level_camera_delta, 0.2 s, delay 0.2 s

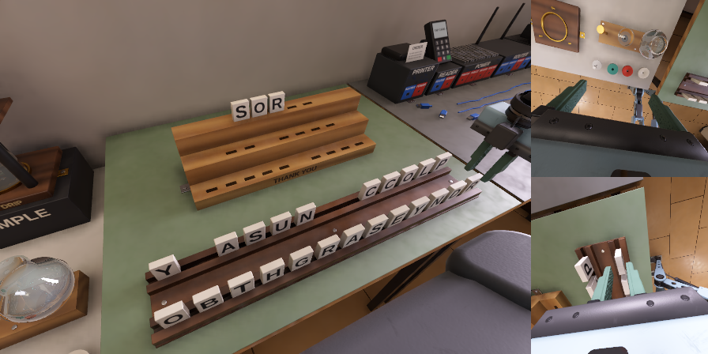R 436 345 351, -1 100 0, 40 1 -92, 24. L -462 171 20, 0 100 0, 91 0 41, 110. Base. Head -24 46. Camera 1288, 0 72 69, 100 0 0

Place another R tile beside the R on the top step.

R500507499500500500500 L500500500 B500500500
